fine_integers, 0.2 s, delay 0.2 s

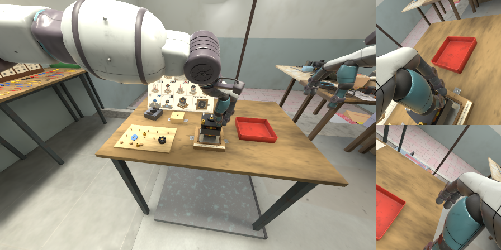R 726 -449 220, -1 0 -100, 100 -5 -1, 90, tips 22 3 153, 34 113 155, 9 113 154. L 655 -89 140, 0 2 -100, -77 64 1, 0, tips 21 -49 153, 34 -66 154, 8 -71 154. Base. Head 4 38. Camera 265 6 419, 79 6 -61, 7 -100 0
72649,-44908,21980,-22748,-21595,89,8976,2159,288,15326,3389,11316,15473,942,11293,15433,65474,-8851,14021,-13278,28343,218,0,2119,-4933,15283,3364,-6610,15448,848,-7140,15396,0,0,0,745,6608

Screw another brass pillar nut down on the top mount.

72657,-44896,21944,-22750,-21593,111,9021,2165,252,15323,3385,11354,15470,938,11314,15435,65738,-8616,14114,-4923,31018,28,0,2182,-5614,15080,3296,-6163,15290,823,-6791,15228,-4,-3,-2,739,6608
